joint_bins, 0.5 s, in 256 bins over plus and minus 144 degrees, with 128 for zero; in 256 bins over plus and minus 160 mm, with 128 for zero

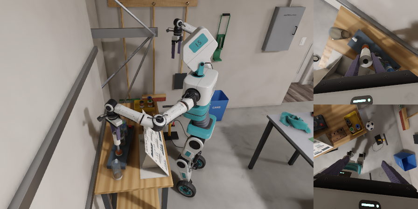R joints 161 30 -115 80 -33 115 -131, 329 -189 541, 0 0 -100, 0 -100 0, 128. L joints 72 74 -50 67 -103 108 61, 424 610 210, 0 0 -100, 95 -30 0, 42. Torso joints 393. Base. Camera -220 1298 1105, 36 -74 -57, -89 -45 1

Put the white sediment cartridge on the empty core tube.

128 128 128 128 128 128 128 255 119 130 126 130 131 118 129 61 128 128 128 128
